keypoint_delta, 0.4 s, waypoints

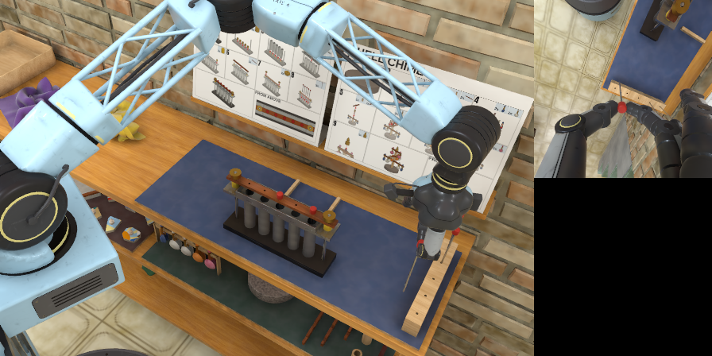R 318 795 642, 0 100 6, 18 -6 98, 8, tips 0 -19 175, 30 101 174, 0 13 177, -30 97 176. Camera 1078, 1 70 72, 100 -1 0

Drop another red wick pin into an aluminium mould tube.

R422460547500500507497501490t500520491i500498501m500469483r500498501
